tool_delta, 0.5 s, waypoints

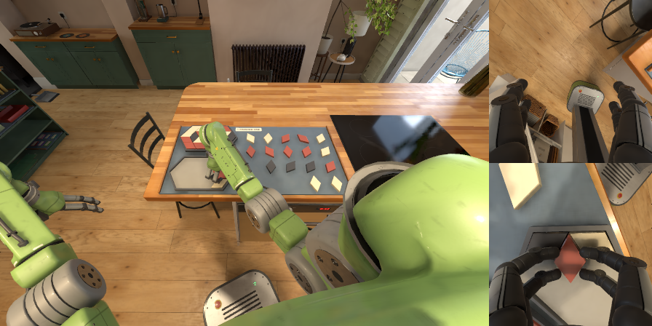R -109 681 449, -1 100 0, -50 0 -86, 26, tips 19 -22 131, 18 20 131, -18 20 131, -18 -22 132. L -544 560 197, 0 100 0, 75 0 67, 126, tips 18 74 147, 18 -74 147, -18 -74 147, -18 74 147. Base. Head -25 53. Camera 714, 0 80 61, 100 0 0

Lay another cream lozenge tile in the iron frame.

R521490478500500509520t500491500i500510500m500511500r500491499 L500500500501500500500 B500500500 E502500
